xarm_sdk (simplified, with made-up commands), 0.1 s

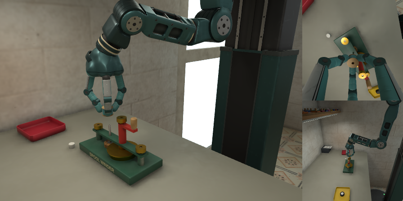R 421 -61 134, 0 0 -100, -67 75 0, 24, tips 0 -20 152, 18 10 152, -17 10 152. Base. Camera 628 484 340, -51 -80 -31, -84 54 0
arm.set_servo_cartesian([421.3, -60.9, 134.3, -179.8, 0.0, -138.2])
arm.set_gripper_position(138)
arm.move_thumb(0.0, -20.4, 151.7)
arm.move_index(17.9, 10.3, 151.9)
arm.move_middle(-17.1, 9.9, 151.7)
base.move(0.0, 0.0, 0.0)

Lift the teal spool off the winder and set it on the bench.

arm.set_servo_cartesian([426.0, -100.7, 129.0, -179.8, 0.0, -143.8])
arm.set_gripper_position(54)
arm.move_thumb(0.0, -12.4, 148.4)
arm.move_index(8.5, 4.7, 147.7)
arm.move_middle(-7.9, 4.4, 147.5)
